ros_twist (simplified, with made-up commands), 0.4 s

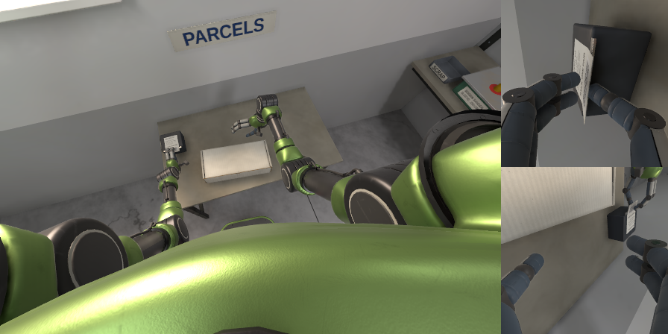R 598 -67 991, 5 74 -67, 2 67 74, 88, tips 0 -53 146, 12 52 147, -12 52 147. L 618 329 884, 96 10 -26, -25 -2 -97, 8, tips 0 12 144, 12 -13 146, -12 -14 146. Base. Head -12 69. Camera 89 -11 1814, 35 -7 -93, -20 -98 0

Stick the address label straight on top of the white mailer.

right_twist: {linear: {x: 0.000, y: 0.000, z: 0.000}, angular: {x: 0.00, y: 0.00, z: 0.00}}
right_gripper: {position: 0.087}
right_thumb: {thumb_x: 0.000, thumb_y: 0.000, thumb_z: 0.000}
right_index: {index_x: 0.000, index_y: 0.000, index_z: 0.000}
right_middle: {middle_x: 0.000, middle_y: 0.000, middle_z: 0.000}
left_twist: {linear: {x: -0.003, y: -0.001, z: -0.008}, angular: {x: 0.00, y: 0.00, z: 0.00}}
left_gripper: {position: 0.000}
left_thumb: {thumb_x: 0.000, thumb_y: -0.010, thumb_z: 0.002}
left_index: {index_x: 0.000, index_y: 0.011, index_z: 0.001}
left_middle: {middle_x: 0.000, middle_y: 0.010, middle_z: 0.001}
cmd_vel: {linear: {x: 0.000, y: 0.000}, angular: {z: 0.000}}
head: {pan: 0.00, tilt: 0.00}
